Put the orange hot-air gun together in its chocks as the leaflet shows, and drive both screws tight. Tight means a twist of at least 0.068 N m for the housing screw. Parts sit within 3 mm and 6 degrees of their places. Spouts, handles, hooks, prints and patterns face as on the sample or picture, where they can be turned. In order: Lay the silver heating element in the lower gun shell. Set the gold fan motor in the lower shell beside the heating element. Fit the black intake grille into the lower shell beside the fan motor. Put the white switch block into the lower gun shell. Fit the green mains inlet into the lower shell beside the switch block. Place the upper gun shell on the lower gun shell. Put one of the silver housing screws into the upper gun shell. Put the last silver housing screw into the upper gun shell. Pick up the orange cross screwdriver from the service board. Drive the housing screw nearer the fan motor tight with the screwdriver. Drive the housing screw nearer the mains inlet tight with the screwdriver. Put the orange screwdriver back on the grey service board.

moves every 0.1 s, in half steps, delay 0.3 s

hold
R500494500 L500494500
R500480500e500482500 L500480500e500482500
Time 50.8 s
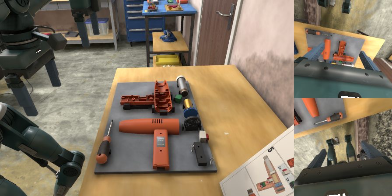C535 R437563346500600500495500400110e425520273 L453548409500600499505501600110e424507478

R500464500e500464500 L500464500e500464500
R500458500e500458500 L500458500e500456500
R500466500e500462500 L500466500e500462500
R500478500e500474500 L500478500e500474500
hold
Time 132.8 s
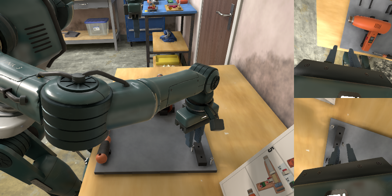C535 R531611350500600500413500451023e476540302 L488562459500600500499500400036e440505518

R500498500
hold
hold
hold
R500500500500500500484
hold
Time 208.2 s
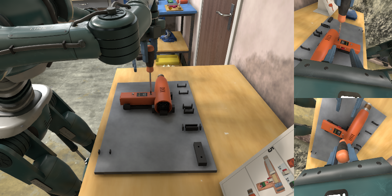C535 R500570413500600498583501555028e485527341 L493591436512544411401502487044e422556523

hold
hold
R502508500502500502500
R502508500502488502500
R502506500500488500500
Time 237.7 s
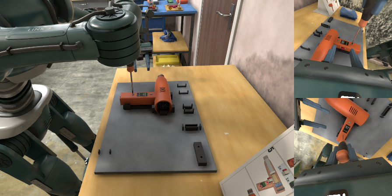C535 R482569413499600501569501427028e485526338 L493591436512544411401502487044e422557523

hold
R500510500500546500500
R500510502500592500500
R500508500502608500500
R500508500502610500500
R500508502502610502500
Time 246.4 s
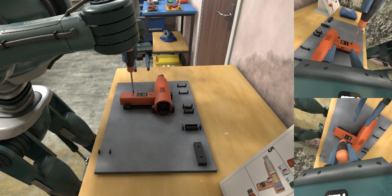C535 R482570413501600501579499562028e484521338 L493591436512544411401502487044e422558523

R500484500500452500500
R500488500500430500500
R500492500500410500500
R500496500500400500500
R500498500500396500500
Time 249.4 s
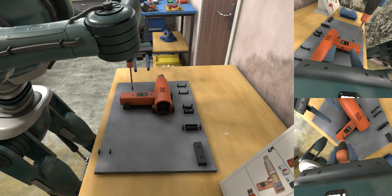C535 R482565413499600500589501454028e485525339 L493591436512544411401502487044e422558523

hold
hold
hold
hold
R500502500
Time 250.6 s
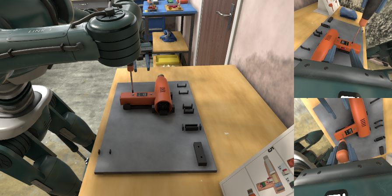C535 R482569412500600500597500477028e485527339 L493591436512544411401502487044e422558523

R500510500500544500500
R500510500500580500500
R500508500500598500500
R502508500500604500500
R502508500500606500500
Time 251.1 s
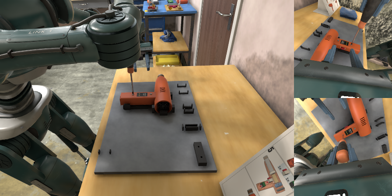C535 R482570412500600500593500463028e485528338 L493591436512544411401502488044e422557523

R502508500500608500500
R500508500500608500500
R500508500500608500500
R502508500500608500500
R502508500500608500500
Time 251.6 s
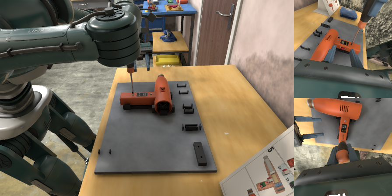C535 R482570413500600500525500403028e485527338 L493591436512544411401502487044e422558523

R502508500500608500500
R502508500500610500500
R502508500500610500500
R502508500500610500500
R502508500500612500500
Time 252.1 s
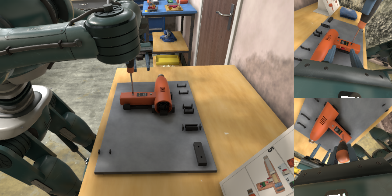C535 R482570413500600500435500424028e485525338 L493591436512544411401502487044e422558523

R502508498500614500500
R502508498500614500500
R502508500500614500500
R502508500500614500500
R502508500500614500500e498486498
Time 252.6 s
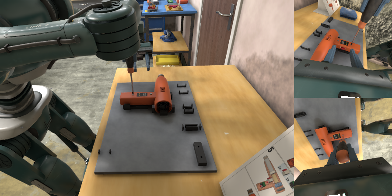C535 R482570413500600500400500509028e485524338 L493591436512544411401502487044e422558523

R502508500500616500500
R502508500500616500500
R502508500500616500500
R502510498500618500500
R502510498500620500500
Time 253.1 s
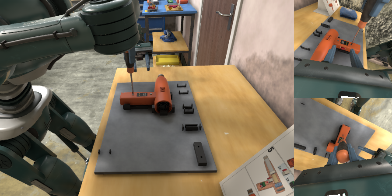C535 R482570413500600500450500587028e484520338 L493591436512544411401502487044e422558523

R502510500500620500500
R502510500500620502500
R502508500500612502490
R502508498500572500500
R502508498500532500500
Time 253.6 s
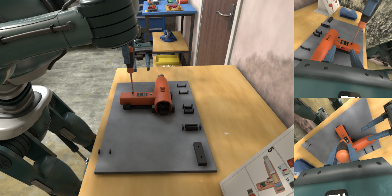C535 R482570413500600500553500585032e484517338 L493591436512544411401502488044e422558523

hold
hold
hold
hold
R502508500500498500500
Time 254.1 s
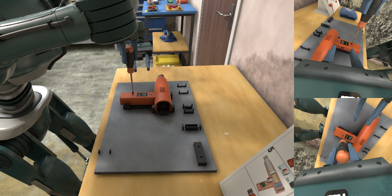C535 R482571412500600500580500560032e484516337 L493591436512544411401502488044e422558523

R502508500500486500500
R500504500500488500500
R500500500500494500500
R500494498500496500500
R500484498500494500500
R500476494504482500500
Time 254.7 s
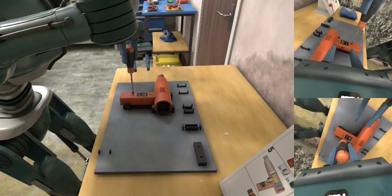C535 R482571412500600500576500565032e484516337 L493591436512544411401502488044e422558523

R498476490508466500500
R496480484512444498500
R496484480516426496500
R496490474518414492500
R494494470520406490500
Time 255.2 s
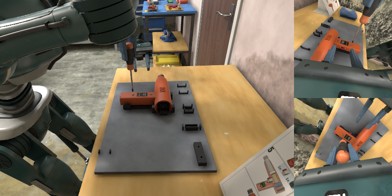C535 R482566411500600503566498575032e483515334 L493591436512544411401502488044e422558523

R492498466520404486500
R492500462522402482500
R492502458522402478500
R490502454522406474500 L500500498
R490504454522406470500 L496496490
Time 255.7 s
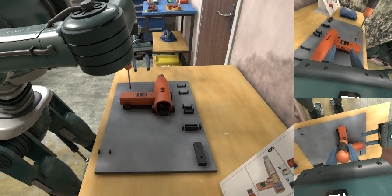C535 R481564404499598521490479597032e482522318 L493591436512544411401502487044e422558523

R490506454522408468500 L490492478
R490508452522410464500 L482486460
R490510450524410460500 L474480442502500500500
R490512452526412456500 L469474426
R492512454526414452500 L465470416504500502500
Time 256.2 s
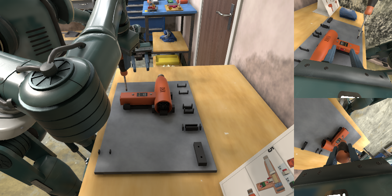C535 R478565391496592539414477545032e474534297 L492590434512544411401502487044e422558523

R492514454524416448500e426520435 L461468410
R492514456524420446500 L461468410502500502500
R492516460526422444500 L461468410502500502500
R492518466526424442500 L463470414504500502500
R494520468524428440500 L469478418
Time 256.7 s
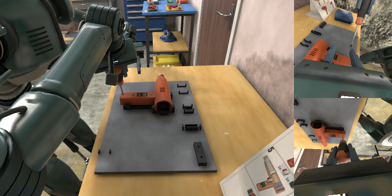C535 R476568377495581558412524459032e452544275 L482582410512547413401501488044e433562518

R494520472524434440500 L477488426
R496522478522442446500 L484498438502500500500
R496524482518454454500 L492504452
R496520486512470468500 L498506468
R498516492506484482500 L500508482
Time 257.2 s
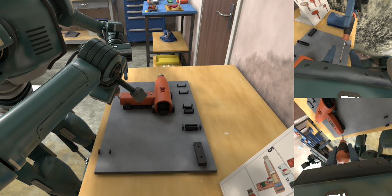C535 R474573368493570571471567432032e437546267 L474577389511549414401500488044e446571505

R500510496502492492500 L500506492
hold
hold
hold
hold
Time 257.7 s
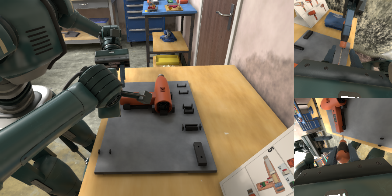C535 R473578365491564576508577436032e431547265 L473578381511550414401501488044e451576497

L502504494
L502508488
L502514476500500502500e510508480
L504520468
L504520466
R500500500502500500500 L504518468
L502512478
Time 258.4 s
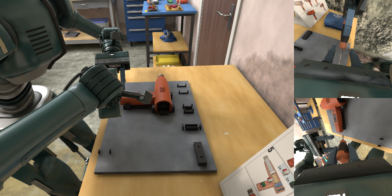C535 R473578365491564576508576436032e431547265 L474580378511550414401500488044e452577494

L500508488
L500504494
hold
hold
L500500502500500500474
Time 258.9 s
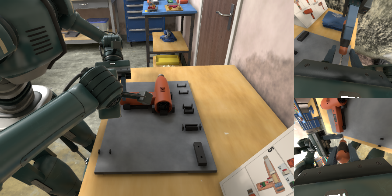C535 R473578365491564576508577437032e431547265 L474584371510550414401500488044e454581488

hold
hold
hold
hold
hold
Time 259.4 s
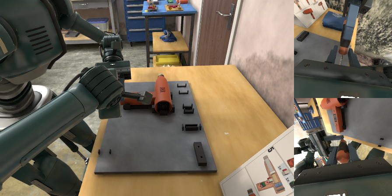C535 R473578365491564576508577437032e431547265 L474584371510550414401500488030e454581488

hold
hold
R498500500500500500514
hold
R500500500
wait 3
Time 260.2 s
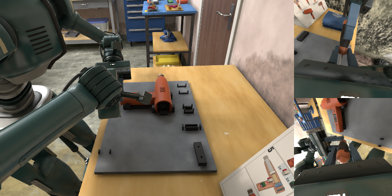C535 R473578365491564576508577437044e431547265 L474585371510550414401500488026e454581488

R502492492
R502484482
R504472466
R504460454
R506446444
R508436438 L500502498502500500500
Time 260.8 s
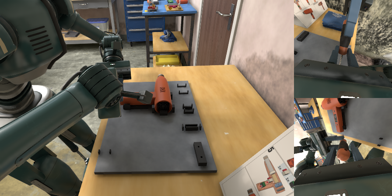C535 R474576363491564576508577437046e429546264 L474585371510550414401500488026e454581488

R508430436 L496508494508500500500
R506428438 L490516488516502500500
R506432446 L482530480530506500500
R506442456 L474546474540508502500
R504460468 L470564470548510502500
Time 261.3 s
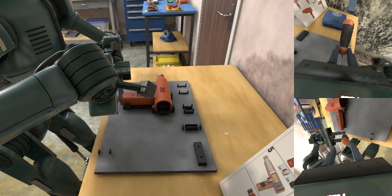C535 R475561348491564576508577437046e421536261 L474585370510552415401500488026e455581486

R502474480 L470576472552512502500
R502488490 L476580478546510502500
L482578486534508502500
R500500502 L488568492522504502500
L494554498512502500500
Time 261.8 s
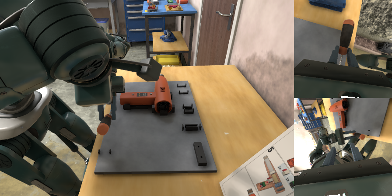C535 R476547337491564576508577437046e418532260 L467600363503581441400501496026e466578467

L498538500506502500500
R500500500 L498524500
L500512498
L500506500
hold
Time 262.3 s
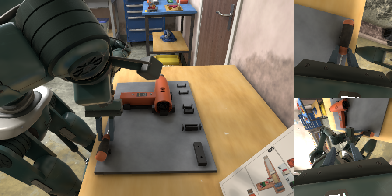C535 R476546337491564576508577437046e418532260 L464617360499591458400499501026e466580458

hold
hold
L500502500500500500518
L500500500
hold
hold
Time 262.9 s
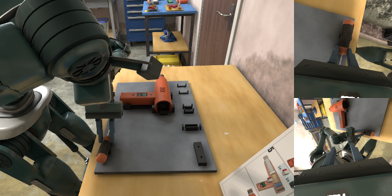C535 R476546337491564576508577437046e418532260 L464618360499591458400499501031e466580458

hold
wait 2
L500492500
L500482500
L502468506
L502456512
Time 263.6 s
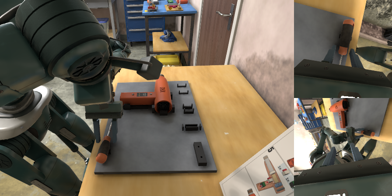C535 R476546337491564576508577437046e418532260 L464618360499591458400499501044e466580458

L504442520
L506432528
L508436534
L508446532
L506460524
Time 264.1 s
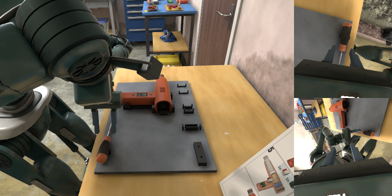C535 R476546337491564576508577437046e418532260 L465608363499591458400500501044e469576459

L504474516
L502488508
hold
hold
hold
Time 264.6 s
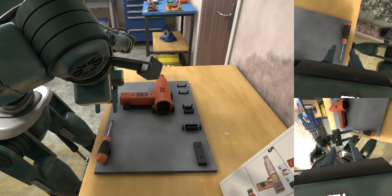C535 R476546337491564576508577437046e418532260 L466594370499591458400499501044e472570464

hold
hold
hold
hold
hold
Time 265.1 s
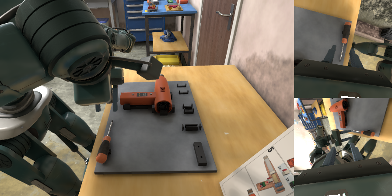C535 R476546337491564576508577437046e418532260 L466594370499591458400499501044e472570464

hold
hold
hold
hold
hold
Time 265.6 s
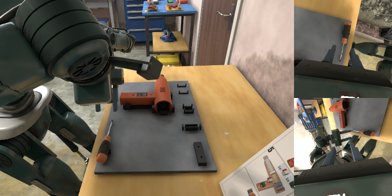C535 R476546337491564576508577437046e418532260 L466594370499591458400499501044e472570464

done
